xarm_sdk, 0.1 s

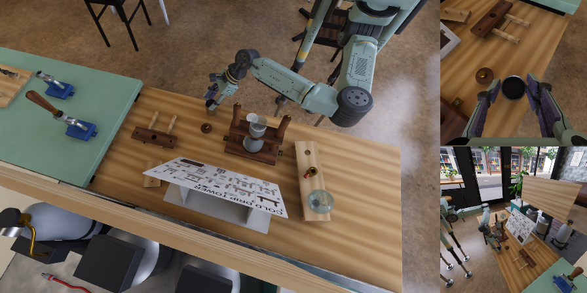R 550 -480 86, 32 -51 -80, -85 -52 0, 50. Base. Camera 1033 -248 843, -36 -15 -92, -32 95 -3
arm.set_servo_cartesian([550.5, -479.9, 86.3, -179.8, -36.8, -58.6])
arm.set_gripper_position(355)
base.move(0.0, 0.0, 0.0)

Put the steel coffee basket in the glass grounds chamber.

arm.set_servo_cartesian([550.4, -479.9, 86.2, -179.8, -36.8, -58.6])
arm.set_gripper_position(291)
